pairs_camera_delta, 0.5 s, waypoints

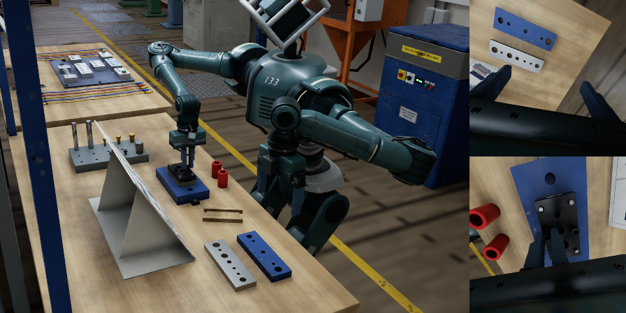R -155 26 1607, -4 90 43, -89 17 -43, 12. L 100 96 1124, -4 90 44, 59 37 -72, 110. Base. Camera 809, 4 -90 -43

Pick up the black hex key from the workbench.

R: position x=+0 y=-4 z=-2 rotation rx=+0.5 ry=+0.4 rz=+0.2 grip=+14 | L: position x=-1 y=-1 z=+0 rotation rx=+0.1 ry=+0.7 rz=+0.1 | base forward=+0 left=+0 turn_left=+0.0
